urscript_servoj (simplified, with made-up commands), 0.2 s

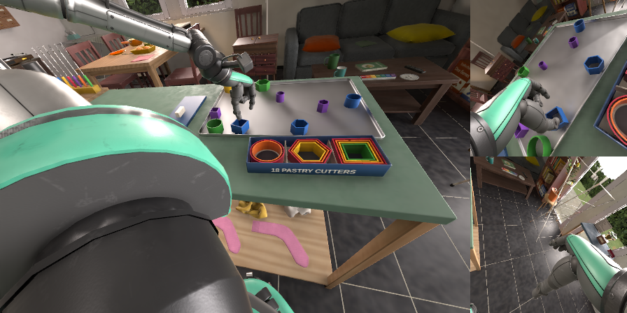R joints 133 57 -70 96 -90 107 -141, 462 -259 366, -1 0 -100, 100 0 -1, 96, tips 15 -12 123, 21 106 124, 4 106 125, -13 107 122, -28 104 102. L joints 37 142 -45 129 105 -26 32, 373 472 78, 0 -2 -100, -95 -32 0, 31, tips 15 -15 125, 15 -79 125, 6 -43 75, -10 -40 67, -21 -39 60. Torso joints 209. Base. Head 57 40. Camera 118 71 355, 30 64 -70, 83 -54 -14
right: servoj([2.3167, 0.9866, -1.2203, 1.6803, -1.5743, 1.8729, -2.4565])
right: rq_move(0)
right: set_thumb([0.015, -0.012, 0.123])
right: set_index([0.021, 0.106, 0.124])
right: set_middle([0.004, 0.106, 0.125])
right: set_ring([-0.013, 0.107, 0.122])
right: set_little([-0.028, 0.104, 0.102])
left: servoj([0.6464, 2.4770, -0.7936, 2.2579, 1.8292, -0.4483, 0.5517])
left: rq_move(174)
left: set_thumb([0.015, -0.015, 0.125])
left: set_index([0.015, -0.079, 0.125])
left: set_middle([0.006, -0.043, 0.075])
left: set_ring([-0.010, -0.040, 0.067])
left: set_little([-0.021, -0.039, 0.060])
set_torso([0.209])
set_base([0.000, 0.000, 0.0000])
set_head([0.9949, 0.6964])

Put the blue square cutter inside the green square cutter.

left: servoj([0.6984, 2.4637, -0.8726, 2.2703, 1.7087, -0.4600, 0.6534])
left: set_ring([-0.011, -0.040, 0.066])
left: set_little([-0.021, -0.039, 0.059])
set_base([0.000, 0.000, -0.0002])
set_head([0.9928, 0.6950])
